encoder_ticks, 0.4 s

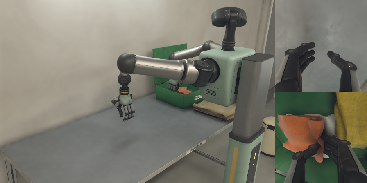R joints 94 32 -121 63 -71 -1 37, 654 -398 63, 8 -30 -95, 9 95 -29, 6, tips 0 -9 143, 23 9 145, 0 15 147, -23 9 145. L joints 110 56 -121 108 -73 6 -44, 491 334 124, -1 0 -100, 100 -7 -1, 35, tips 0 27 144, 23 -25 147, 0 -26 147, -23 -25 147. Torso joints 744. Base. Camera -589 1351 814, 65 -68 -34, -72 -70 2
3118,2413,676,2764,1239,2032,2468,6,0,-9,143,23,9,145,0,15,147,-23,9,145,3296,2684,668,3277,1219,2117,1547,35,0,27,144,23,-25,147,0,-26,147,-23,-25,147,744,0,0,2048

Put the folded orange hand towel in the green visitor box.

3119,2445,698,2767,1259,2071,2441,19,0,-18,145,23,16,146,0,16,147,-23,16,146,3296,2684,668,3277,1219,2117,1547,35,0,27,144,23,-25,147,0,-25,147,-23,-25,147,744,0,0,2048
